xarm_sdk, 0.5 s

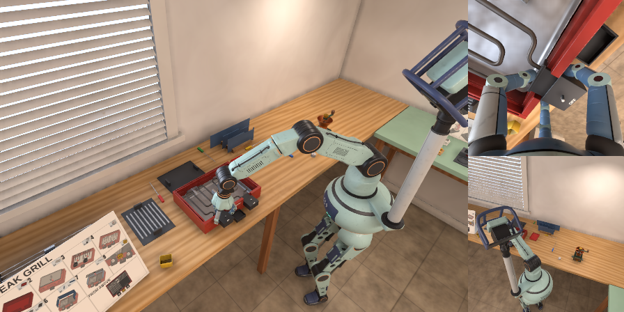R 650 47 65, 7 -7 -100, -56 82 -10, 51, tips 0 -26 145, 34 17 146, -33 16 146. Base. Camera 747 867 1103, -13 -76 -64, -99 14 4
arm.set_servo_cartesian([650.4, 46.7, 64.7, -174.3, 0.9, -145.6])
arm.set_gripper_position(302)
arm.move_thumb(0.0, -25.7, 144.7)
arm.move_index(33.5, 16.7, 145.7)
arm.move_middle(-33.0, 16.1, 145.6)
base.move(0.0, 0.0, 0.0)

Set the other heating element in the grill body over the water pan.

arm.set_servo_cartesian([650.2, 46.9, 57.2, -174.2, 0.9, -145.5])
arm.set_gripper_position(211)
arm.move_thumb(0.0, -16.5, 141.3)
arm.move_index(-14.5, 5.8, 119.8)
arm.move_middle(14.1, 5.4, 119.6)
base.move(-0.3, 0.0, 0.0)
